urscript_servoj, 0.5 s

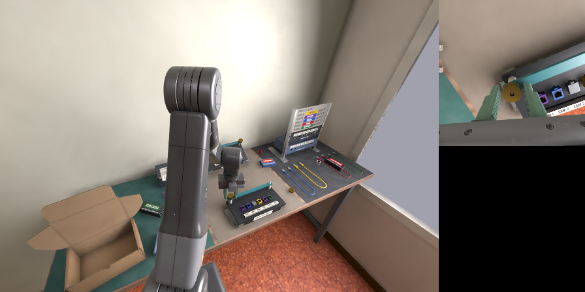R joints 34 40 100 0 40 165, 379 -296 83, 0 0 -100, -33 -95 0, 35. Torso joints 523. Base. Camera -88 -37 731, 75 -33 -57, -40 -92 0
servoj([0.5963, 0.6926, 1.7517, -0.0014, 0.6997, 2.8787])
rq_move(175)
set_torso([0.523])
set_base([0.000, 0.000, 0.0000])

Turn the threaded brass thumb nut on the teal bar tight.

servoj([0.5978, 0.6927, 1.7477, 0.0053, 0.7079, 1.8804])
set_base([0.000, 0.000, -0.0001])
